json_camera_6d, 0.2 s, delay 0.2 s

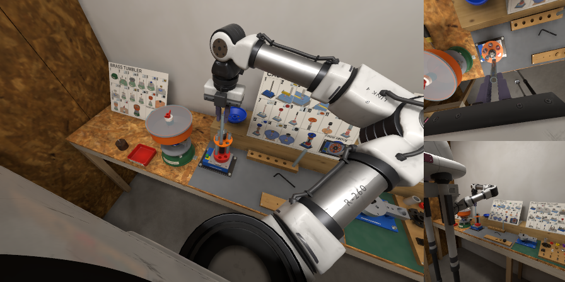R 36 -78 521, 0 64 77, 93 28 -23, 14. Base. Camera 670, 0 -64 -77
{"arm": {"position": [0.036, -0.078, 0.521], "rotation": [0.357, -0.715, 0.601, 0.934, 0.275, -0.227], "gripper": 0.014}, "base": [0.000, 0.000, 0.000]}

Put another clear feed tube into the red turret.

{"arm": {"position": [0.036, -0.071, 0.529], "rotation": [0.357, -0.715, 0.601, 0.934, 0.276, -0.227], "gripper": 0.009}, "base": [0.000, 0.000, 0.000]}
